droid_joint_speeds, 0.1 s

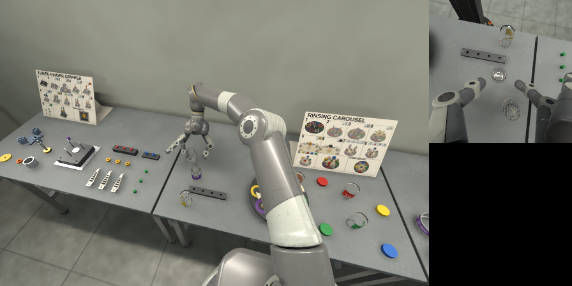R joints -20 66 35 52 -51 113 -91, 528 402 156, -50 -5 -87, -15 99 3, 61, tips 0 -43 176, 30 125 157, 0 41 178, -30 125 157. Torso joints 748. Base. Camera 16 176 855, 64 17 -75, 25 -97 0

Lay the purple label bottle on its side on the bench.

[0.10, 0.09, 0.06, 0.39, 0.19, -0.58, 0.34, 0.64, 0.000, 0.058, -0.001, 0.000, 0.000, 0.000, 0.000, -0.053, 0.000, 0.000, 0.000, 0.000, -0.001, 0.000, 0.000, 0.00]
